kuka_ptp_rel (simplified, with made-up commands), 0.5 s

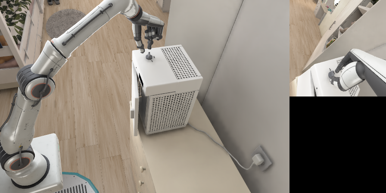R joints -17 24 41 -27 92 -45, 701 209 462, 9 -15 -98, 86 52 0, 10, tips 29 43 177, 22 84 178, 10 63 90, -14 60 80, -31 59 73. Torso joints 583. Camera 385 -549 1031, 26 62 -74, 94 -34 5

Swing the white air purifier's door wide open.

PTP_REL {A1 -4.89, A2 -13.78, A3 19.58, A4 -15.30, A5 1.24, A6 36.51}
GRIP(18.9)
SET_thumb({thumb_x -5.4, thumb_y -1.8, thumb_z 0.1})
SET_index({index_x -0.2, index_y 3.9, index_z 0.1})
SET_middle({middle_x -0.6, middle_y -0.4, middle_z 9.9})
SET_ring({ring_x 0.2, ring_y -1.8, ring_z 8.5})
SET_little({little_x 0.7, little_y -3.3, little_z 7.6})
